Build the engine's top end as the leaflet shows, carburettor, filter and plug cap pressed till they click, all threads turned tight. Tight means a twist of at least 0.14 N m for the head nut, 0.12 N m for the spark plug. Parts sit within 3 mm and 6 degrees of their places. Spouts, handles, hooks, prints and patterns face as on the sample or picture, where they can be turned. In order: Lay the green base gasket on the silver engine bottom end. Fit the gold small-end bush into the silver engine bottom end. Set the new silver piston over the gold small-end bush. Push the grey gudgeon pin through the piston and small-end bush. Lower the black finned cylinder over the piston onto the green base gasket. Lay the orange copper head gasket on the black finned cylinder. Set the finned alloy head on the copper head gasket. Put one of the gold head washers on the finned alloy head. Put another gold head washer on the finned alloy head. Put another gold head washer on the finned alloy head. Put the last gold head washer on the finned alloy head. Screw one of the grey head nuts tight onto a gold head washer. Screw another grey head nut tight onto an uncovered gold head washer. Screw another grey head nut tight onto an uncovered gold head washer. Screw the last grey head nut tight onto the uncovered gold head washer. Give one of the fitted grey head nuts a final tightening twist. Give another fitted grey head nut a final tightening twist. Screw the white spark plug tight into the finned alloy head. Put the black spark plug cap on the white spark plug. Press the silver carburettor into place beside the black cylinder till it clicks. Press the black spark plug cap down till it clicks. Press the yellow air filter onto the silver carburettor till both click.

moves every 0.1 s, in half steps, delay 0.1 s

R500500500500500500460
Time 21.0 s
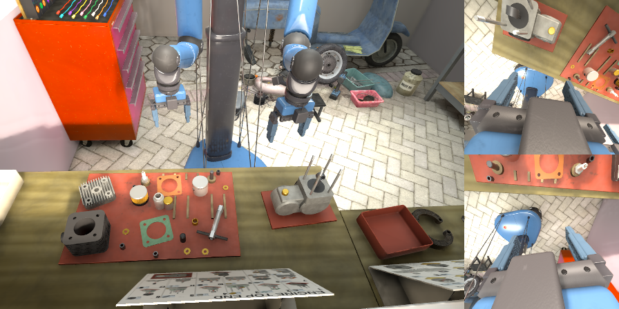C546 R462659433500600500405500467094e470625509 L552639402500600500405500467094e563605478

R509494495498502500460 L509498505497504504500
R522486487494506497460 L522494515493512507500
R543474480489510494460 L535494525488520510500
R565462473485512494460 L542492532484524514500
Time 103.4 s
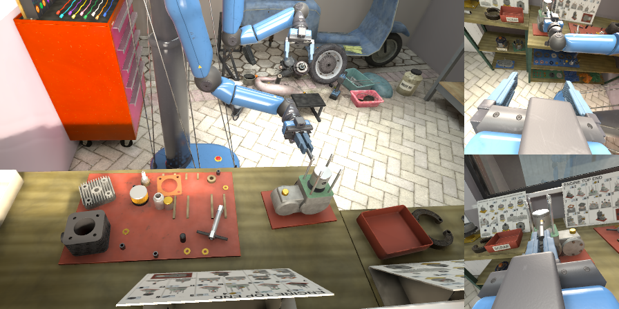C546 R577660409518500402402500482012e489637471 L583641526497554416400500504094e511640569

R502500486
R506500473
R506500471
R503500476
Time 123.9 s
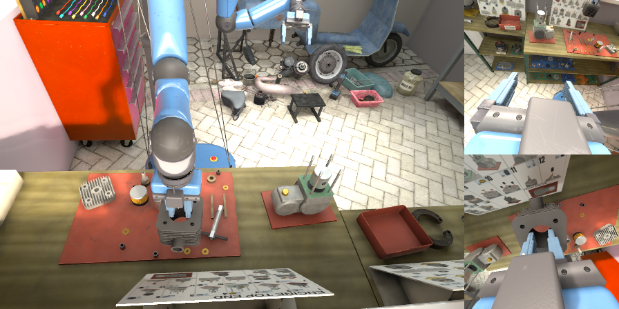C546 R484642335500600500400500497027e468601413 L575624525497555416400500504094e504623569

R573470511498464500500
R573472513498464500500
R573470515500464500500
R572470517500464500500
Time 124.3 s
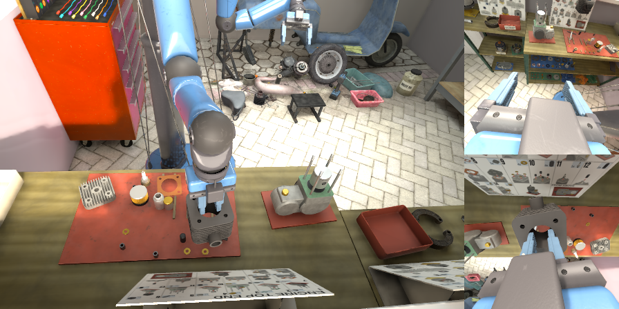C546 R500639337500600500405500469027e476599412 L575624525497555416400500504094e504623569

R572470517498464498500
R574470519498464498500
R574470521498464500500
R573470523500464500500
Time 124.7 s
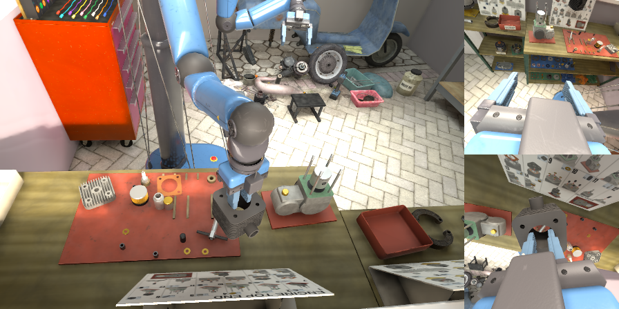C546 R517635340501600500418501443027e484596412 L575624525497555416400500504094e504623569

R573470525500464500500
R575470525498462500500
R573472527500462500500
R573470529500464498500
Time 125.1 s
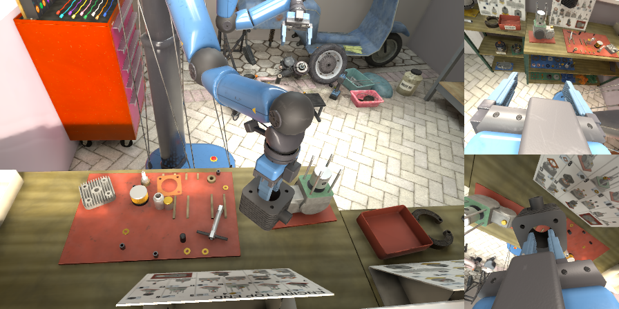C546 R534632345500600501438500422027e493592412 L576624525497555416400500504094e504623569

R574470531498464498500
R574470533498464500500
R574468535498464500500
R573468537500464498500
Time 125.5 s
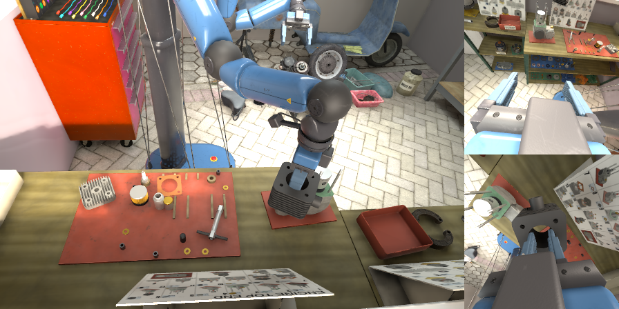C546 R551628352500600501462501407027e502587413 L576624525497555416400500504094e504623569

R575470539500464498500
R575474541498464500500
R573476543498464500500
R569478542500466500500
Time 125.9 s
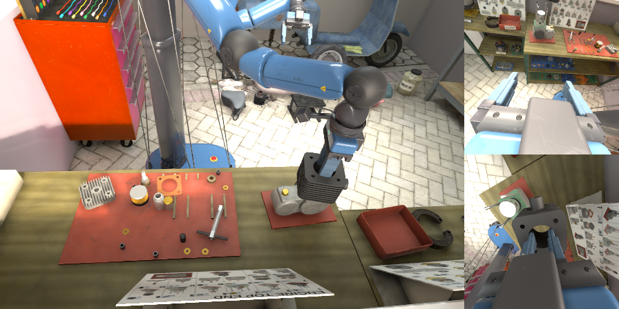C546 R568625360500600501490501400027e511581416 L576624525497555416400500504094e504623569

R565480542500468498500
R553482538500472498500
R540484530500478500500
R523490520498488500500
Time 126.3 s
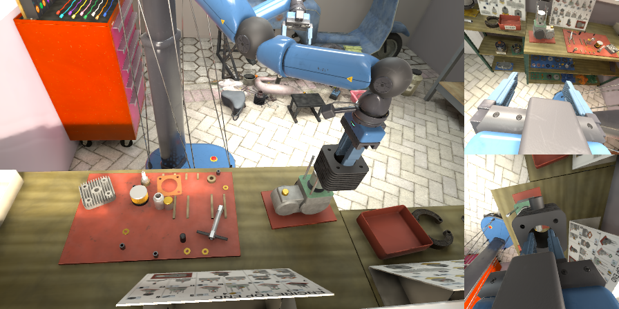C546 R582624368500600501514501401027e520574419 L576624525497554416400500504094e504623569

R508496511498494498500
R499496504
hold
hold
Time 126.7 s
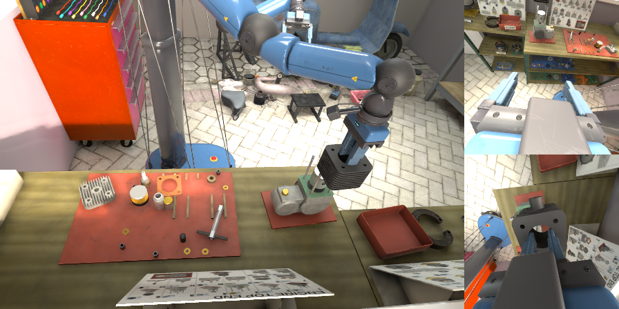C546 R585626370501600501518501402027e522572420 L576624525497554416400500504094e504623569

hold
hold
hold
hold
hold
hold
R497486504
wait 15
R494486515
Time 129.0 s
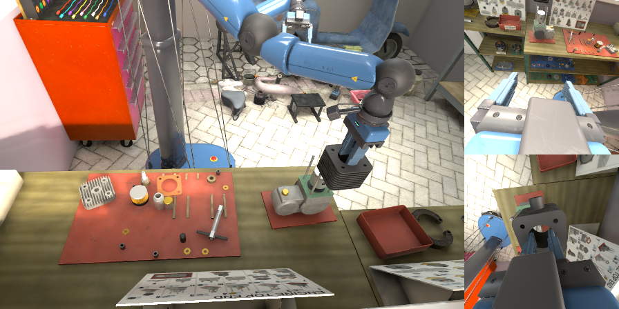C546 R585626370501600501518501402027e522572420 L576624525497554416400500504094e504623569

R492484527500500500500
R488484539
R487482547
R485486546
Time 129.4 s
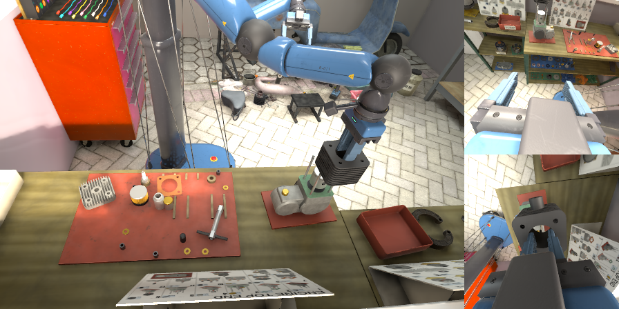C546 R584625374500600501518501402027e520578423 L576624525496555416400500504094e504623569

R488486539
R492490527
R494496515
R495500505
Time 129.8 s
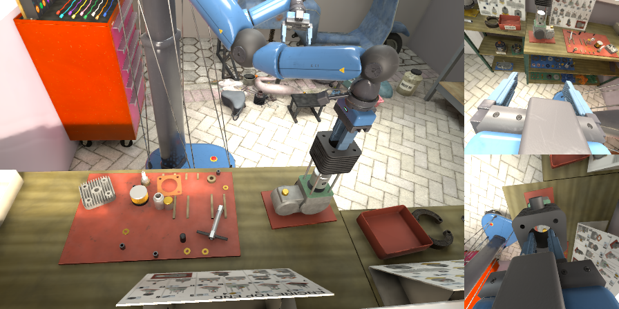C546 R581625382500600501518501402027e518585428 L576624525497554416400500504094e504623569

R498502502
R500502502
R497500504
hold
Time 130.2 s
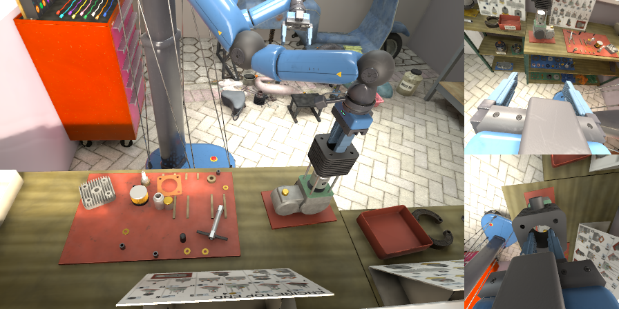C546 R581629383500600501518501402027e517586428 L576624525497555416400500504094e504623569

hold
hold
hold
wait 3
R497500504
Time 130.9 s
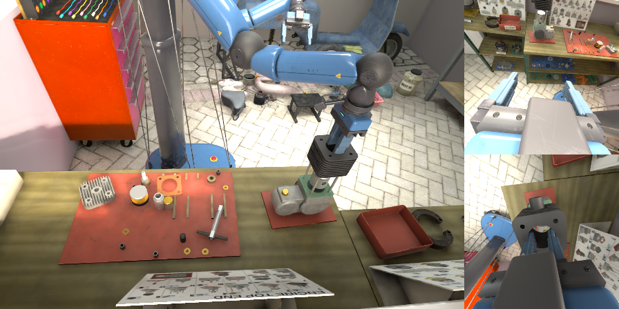C546 R581629383500600501518501402027e517587429 L576624525497554416400500504094e504623569

R497512504
R497524504
R497528504
R497530504
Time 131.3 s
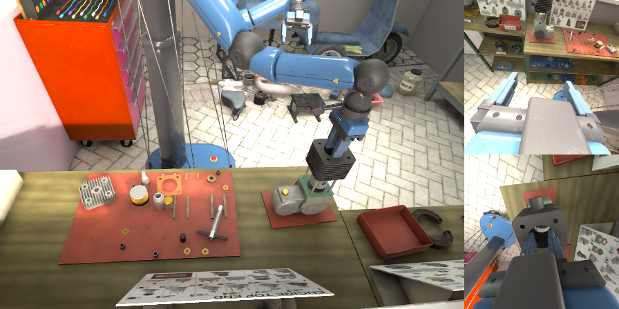C546 R581634383500600501518501402027e517587429 L576624525497554416400500504094e504623569

R497530504
R497532504
R497550504
R498566502
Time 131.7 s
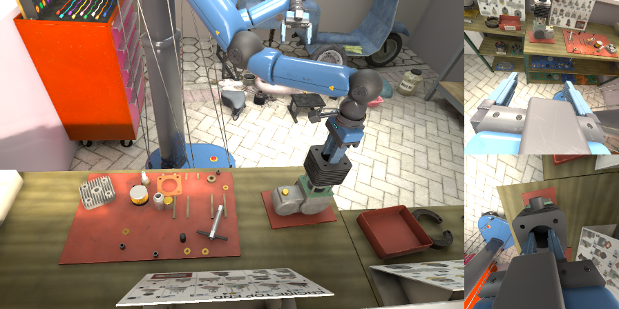C546 R581639383501600500518499402027e516588429 L575624526497554416400500504094e504623569

R498572502
R498564502
R497552504
R497542504
